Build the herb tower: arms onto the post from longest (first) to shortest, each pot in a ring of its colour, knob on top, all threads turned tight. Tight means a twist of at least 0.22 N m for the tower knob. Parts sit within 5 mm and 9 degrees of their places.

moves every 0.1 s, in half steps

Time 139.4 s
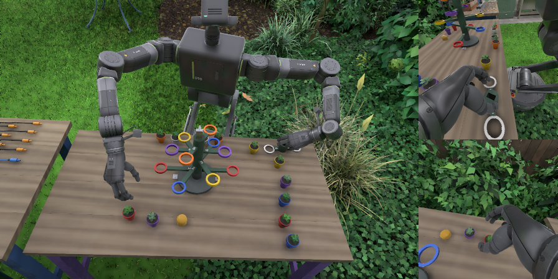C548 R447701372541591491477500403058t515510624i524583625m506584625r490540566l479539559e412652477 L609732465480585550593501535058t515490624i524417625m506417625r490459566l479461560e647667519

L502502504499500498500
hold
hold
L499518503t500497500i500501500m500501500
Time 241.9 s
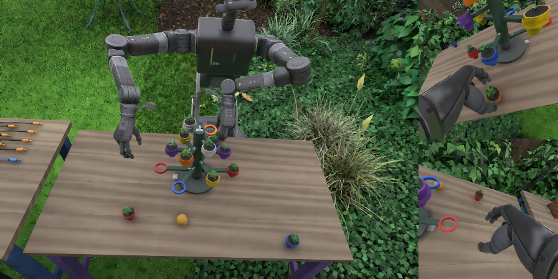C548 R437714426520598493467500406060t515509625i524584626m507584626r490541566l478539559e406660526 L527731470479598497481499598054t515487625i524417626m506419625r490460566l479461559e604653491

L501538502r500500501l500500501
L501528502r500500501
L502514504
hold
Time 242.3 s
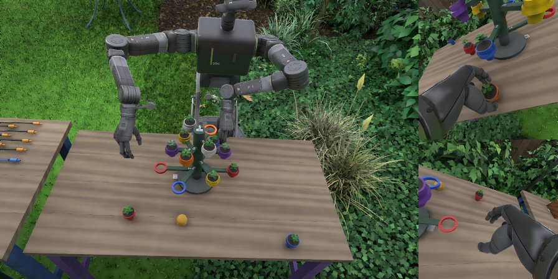C548 R437714425520598493467500406060t515509625i524584626m507584626r490541566l478539559e406659526 L526737470479598496481500598054t515488624i524418626m506419625r490460566l479461560e603656490

hold
hold
L501500502t500497500i500503500m500503500
Lt500495500i500505500m500505500
Lt500495500i500505500m500505500
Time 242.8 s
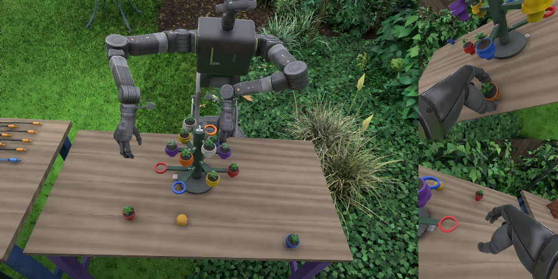C548 R437714426520598493467500406060t515509625i524584626m507584626r490541566l478539559e406659526 L527738471479598496481500598049t515485625i524421626m506421625r490460566l479461560e603657490

L503498501t500496500i500505500m500505500
Lt500496500i500506500m500505500
Lt500501500i500506500m500501500
Li500503500
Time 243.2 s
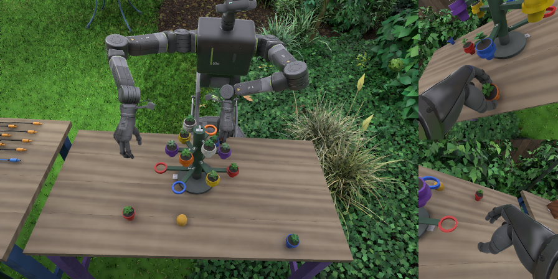C548 R437714426520598493467500406060t515509625i524584626m507584626r490541566l478539559e406659526 L527738471479598496481500598043t515484625i524427626m506425626r490460566l479461560e603657490

Lt500495499m500503499r500500499l500500499
Lt501488499i499503499m500505499r500500497l500500498
L501496502t501486498i499504499m500506499l501500497
L501478502i499505499r500500497
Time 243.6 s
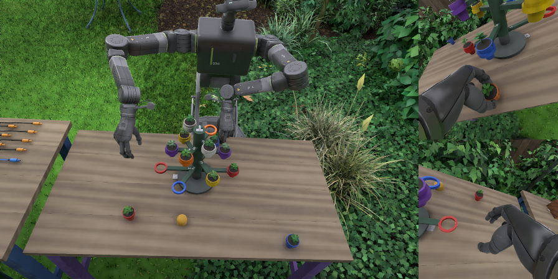C548 R437714425520598493467500406060t515509625i524584626m507584626r490541566l478539559e406659526 L527738471479598496481500598041t515482624i524427626m506426625r490460564l479461558e603657490

L501456502500502500500i500507499m500507498r500500497l501499497
L501426497500506500500r500500497e514450513
L499408494500510500500r500500497l500500498e521438519
L496394484500512500500r500500497l500500498e525432523
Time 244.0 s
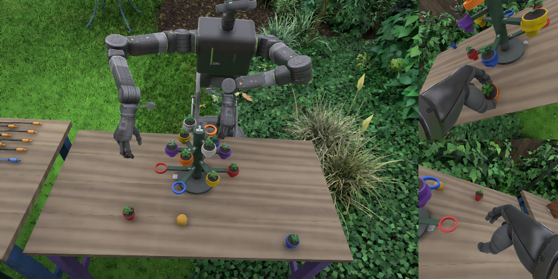C548 R437714425520598493467500406060t515509625i524584626m507584626r490541566l478539559e406659526 L526726470479598497484500599040t515482624i524427626m506426625r490460560l479460555e606649493

Re503496496 L493388474500514500500e524438524
L492386466500516500500i499506499r500499498l500499498e520446526
L490384463498518501500e520450526
L490388463498518501500e514458522
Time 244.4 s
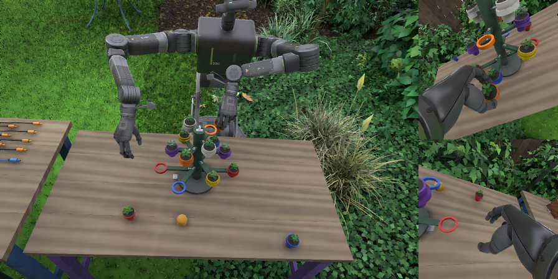C548 R437714425520598493467500406060t515509625i524584626m507584626r490541566l478539559e406659526 L525705464479598499495500600040t515482624i524427626m506426625r491459558l479460552e610638498

L489390461500518500500t501487498r499499499l500499499e506462520
L488390455500516500500
L487394453500516500500
L481398445498516501500r500499499
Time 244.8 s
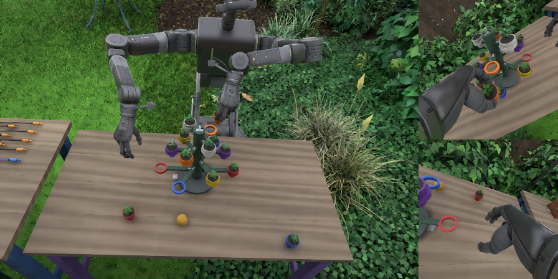C548 R437714426520598493467500406060t515509625i524584626m507584626r490541566l478539559e406659526 L522685455479598502506499600040t515482624i524427626m506426625r490458557l478459551e611631501

L477410438498516501500
L471442430498514501500
L467474427500510500500e443512480
L472504440500506500500
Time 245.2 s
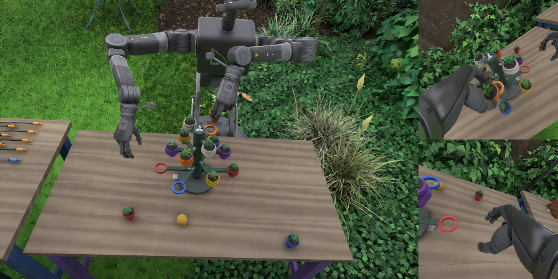C548 R437714426520598493467500406060t515509625i524584626m507584626r490541566l478539559e406659526 L516673442480598504515499599040t515482624i524427626m506426625r490458556l478459551e603632498

L481514458
L493514481
hold
hold
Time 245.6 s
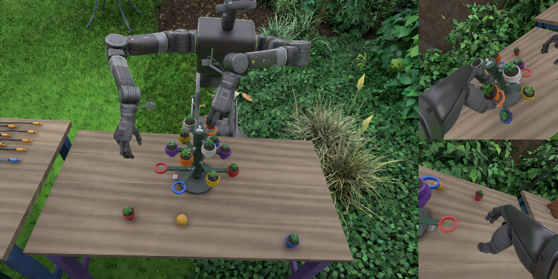C548 R437714425520598493467500406060t515509625i524584626m507584626r490541566l478539559e406659526 L514675436480598504516499599040t515482624i524427626m506426625r490458556l478459551e599634496

L502498504
hold
L501506502
L501520502
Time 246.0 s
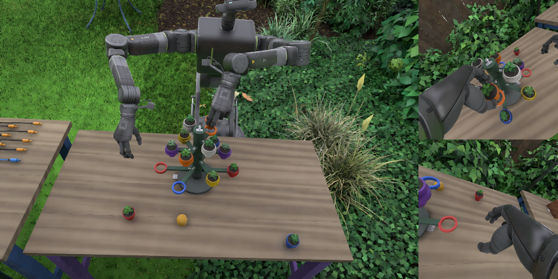C548 R437714426520598493467500406060t515509625i524584626m507584626r490541566l478539559e406659526 L514675436479598504516500599040t515482624i524427626m506426625r490458556l478459551e599634496

L503536501
L503544501
L503540501
L501530502
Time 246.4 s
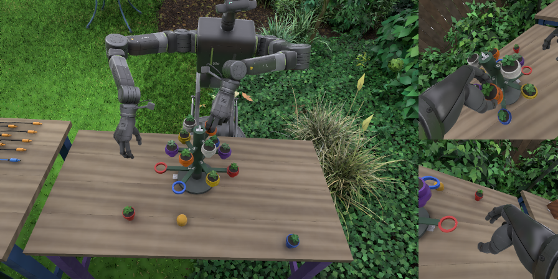C548 R437714425520598493467500406060t515509625i524584626m507584626r490541566l478539559e406659526 L513683436480598504516500599040t515482624i524427626m506426625r490458556l478459551e599638495

L502520504
hold
hold
hold
L503498501t500491499i499505499m500505499
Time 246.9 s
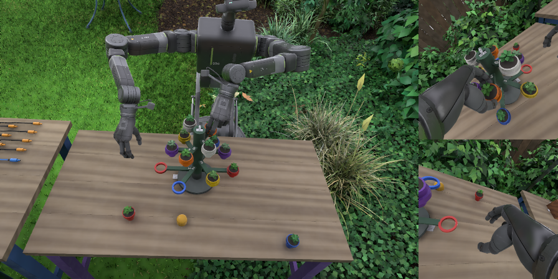C548 R437714426520598493467500406060t515509625i524584626m507584626r490541566l478539559e406659526 L513686436480598504516500599040t515482624i524427626m506426625r490458556l478459551e600639494

L503500501t500497500i500502500m500502500
Lt500501500i500499500m500499500e496498500
Lt500501500i500498500
Lt500501500i500498500m500498500
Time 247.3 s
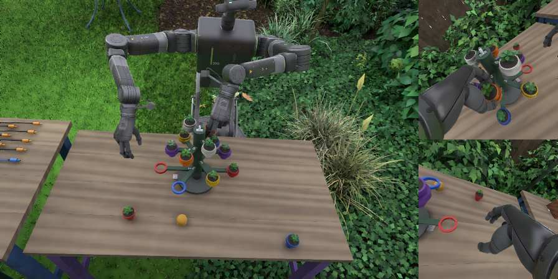C548 R437714425520598493467500406060t515509625i524584626m507584626r490541566l478539559e406659526 L514686436480598504516500599044t515484625i524426626m506425626r490458556l478459551e600639495

Lt500502500i500498500m500497500
Lt500505500i500493500m500494500r500501501l500501501
Lt500507500i500490500m500492500r500501504l500501504
Lt500505500l500501503
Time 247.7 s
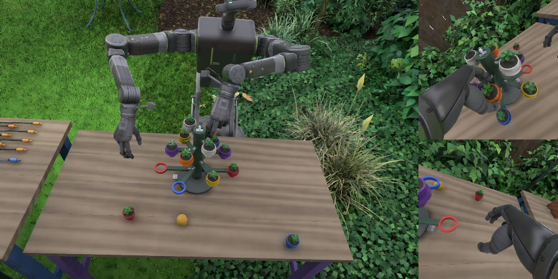C548 R437714425520598493467500406060t515509625i524584626m507584626r490541566l478539559e406659526 L513686436480598504516500599057t515490625i524417626m506417626r490459559l478460554e600639495

Li500497500r500501507l501501506
Lr500501505l501501504
L507488505r500501504l501501504
L520472508r500500502
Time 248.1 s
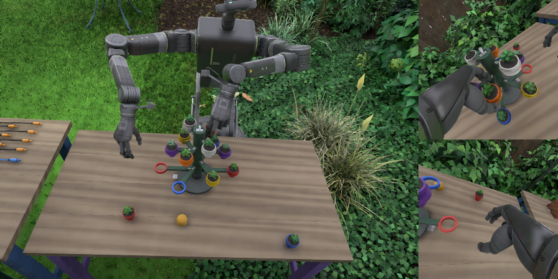C548 R437714425520598493467500406060t515509625i524584626m507584626r490541566l478539559e406659526 L514685437480598504516500599060t515491625i524416626m506416626r490460565l479461559e600638495

L543462514l500500501
L574468521e565486521
L600482527e590490530
L615494531e602498537
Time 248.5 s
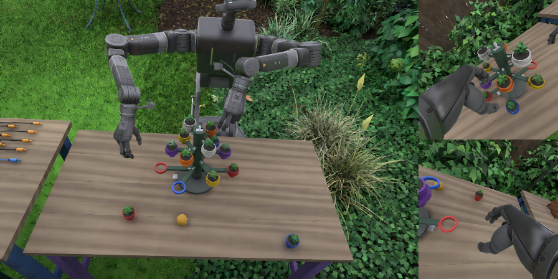C548 R437714426520598493467500406060t515509625i524584626m507584626r490541566l478539559e406659526 L528680440479598503516500599060t515491625i524416626m506416626r490460566l479461560e611636499

L619504531
L618508532
R501496502 L618514532
L616518533e594528555
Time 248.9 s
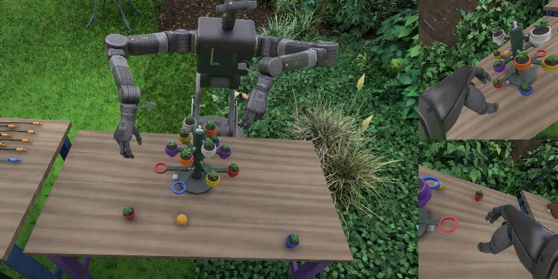C548 R437714426520598493467500406060t515509625i524584626m507584626r490541566l478539559e406659526 L551683446479598503516500599060t515491625i524416626m506416626r490460566l479461560e632639508

L618520532e588526562
L618522532
L618524532
L618528532
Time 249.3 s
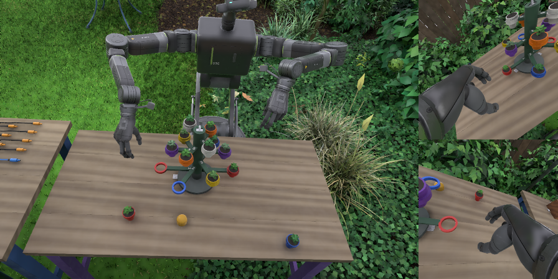C548 R437714426520598493467500406060t515509625i524584626m507584626r490541566l478539559e406659526 L573687452479598503516500599060t515491625i524416626m506416626r490460566l479461560e649645521

L617526530
L615526531e557540581
L616526533e554540587
L616526533e544540585
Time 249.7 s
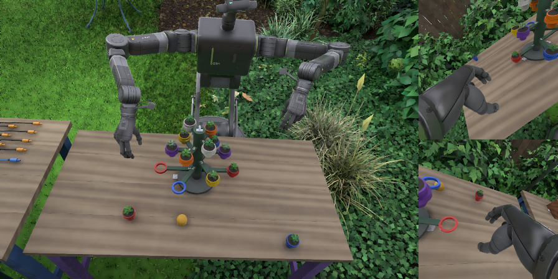C548 R437714426520598493467500406060t515509625i524584626m507584626r490541566l478539559e406659526 L595693458479598503516500599060t515491625i524416626m506416626r490460566l479461560e661654537

L615528531e539542584
L612530530
L609532529
L602534528
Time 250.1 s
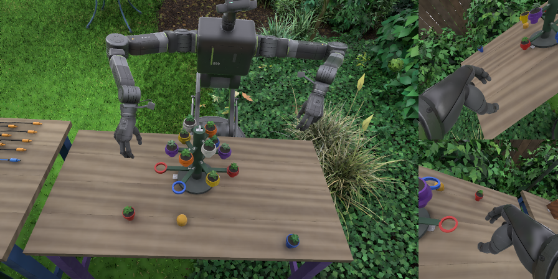C548 R437714426520598493467500406060t515509625i524584626m507584626r490541566l478539559e406659526 L614698463479598503516500599060t515491625i524416626m506416626r490460566l479461560e667662553

L583532522
L560530516
L535524511
hold
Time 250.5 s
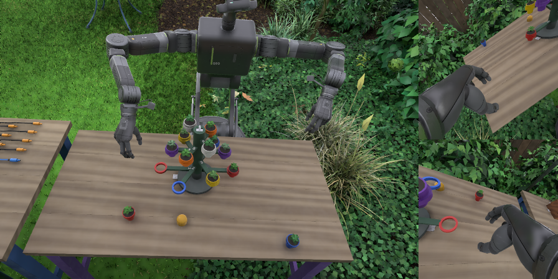C548 R437714426520598493467500406060t515509625i524584626m507584626r490541566l478539559e406659526 L627705467479598504516500599060t515491625i524416626m506416626r490460566l479461560e669666562

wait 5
L498496501
hold
hold
hold
B501500499
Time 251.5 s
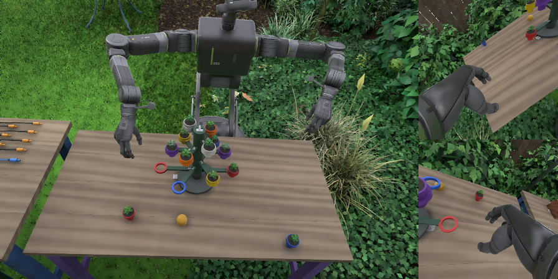C548 R437714426520598493467500406060t515509625i524584626m507584626r490541566l478539559e406659526 L627705467479598504516500599060t515491625i524416626m506416626r490460566l479461560e669666562

B507499492
B517498478
B530497461
B541495447
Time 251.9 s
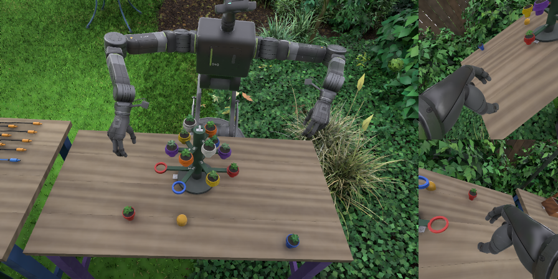C548 R428713426519598491462499408060t515509625i524584626m507584626r490541566l478539559e403659527 L619704456479598504522501598060t515491625i524416626m506416626r490460566l479461560e667666548

B550494437
B554493431
B555492428
L497496504499500498500 B554492429
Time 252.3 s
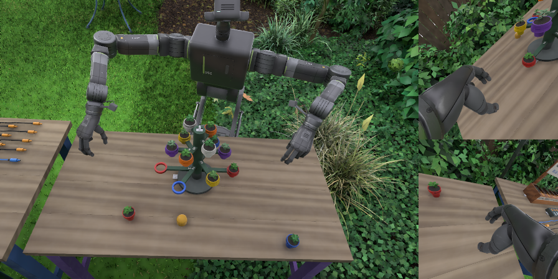C548 R400714425518598489447500415060t515509625i524584626m507584626r490541566l478539559e390659531 L593705422480598508538500592060t515491625i524416626m506416626r490460566l479461560e653666499

B549493436
B543494445
B533496456
B521498472
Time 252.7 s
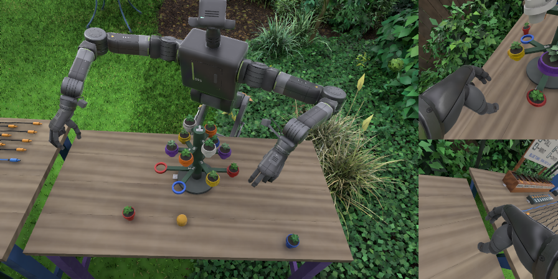C548 R367714432515598485431500427060t515509625i524584626m507584626r490541566l478539559e380659537 L556705392483598512555499583060t515491625i524416626m506416626r490460566l479461560e634666462

B509499488
hold
hold
hold
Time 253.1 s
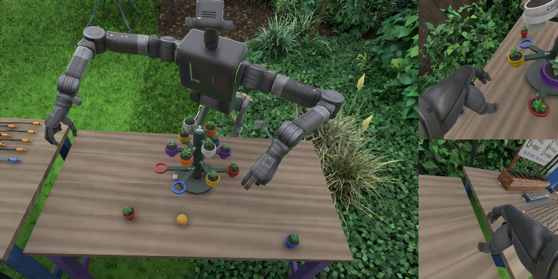C548 R364713435515598485430500429060t515509625i524584626m507584626r490541566l478539559e379659539 L553704390483598512557500582060t515491625i524416626m506416626r490460566l479461560e632666458

hold
hold
hold
hold
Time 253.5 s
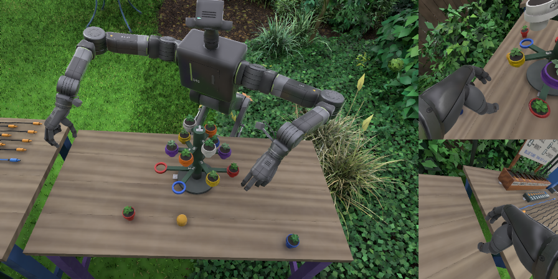C548 R364714434515598485430500429060t515509625i524584626m507584626r490541566l478539559e379659538 L552705390483598512557500582060t515491625i524416626m506416626r490460566l479461560e631666457

hold
hold
hold
L515504486501494502500
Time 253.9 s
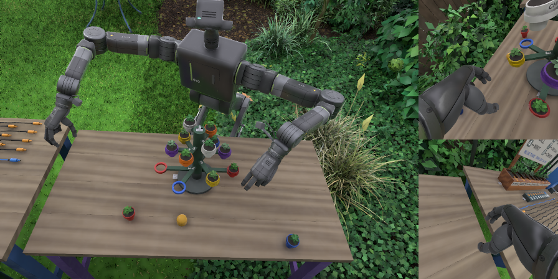C548 R364714434515598485430500429060t515509625i524584626m507584626r490541566l478539559e379659538 L553705390483598512557500582060t515491625i524416626m506416626r490460566l479461560e631666457

L532510470502488504500
L553518450503480505500
L566524437505474509500
L577530427505468511500
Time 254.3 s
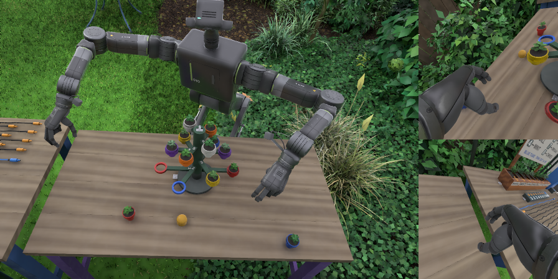C548 R364714434515598485430500429060t515509625i524584626m507584626r490541566l478539559e379659538 L562709379477597512545500589060t515491625i524416626m506416626r490460566l479461560e632667458

L581532422504462512500
L582532419504460512500
L582534419504460512500
L582536419502462512500
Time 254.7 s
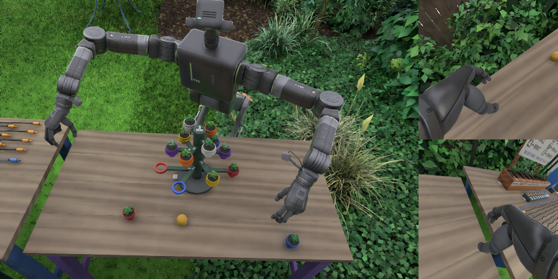C548 R364714434515598485430500429060t515509625i524584626m507584626r490541566l478539559e379659538 L578716364467594508521499598060t515491625i524416626m506416626r490460566l479461560e631667456

L580538423500462513500
L576538429499466512500
L568536436499472507500e476500467
L551534451499484503500e475498468
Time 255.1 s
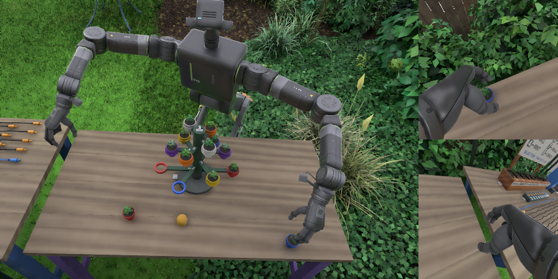C548 R364714434515598485430500429060t515509625i524584626m507584626r490541566l478539559e379659538 L592723350460591501500499600060t515491625i524416626m506416626r490460566l479461560e627668451

L533526467498494501500
L515516486
L504506495
hold
